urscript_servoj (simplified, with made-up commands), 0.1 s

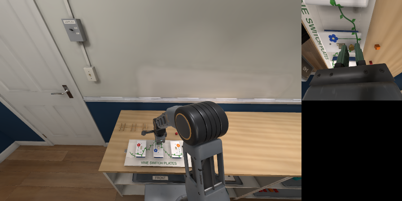R joints -18 22 123 0 35 -84, 414 115 87, 0 0 -100, 98 20 0, 19. Torso joints 488. Base. Camera 27 167 731, 80 0 -60, 1 -100 0
servoj([-0.3133, 0.3780, 2.1541, 0.0060, 0.6052, -1.4687])
rq_move(202)
set_torso([0.488])
set_base([0.000, 0.000, 0.0000])

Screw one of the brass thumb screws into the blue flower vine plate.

servoj([-0.3153, 0.3790, 2.1527, -0.0006, 0.6078, -1.9493])
set_base([0.000, 0.000, 0.0001])
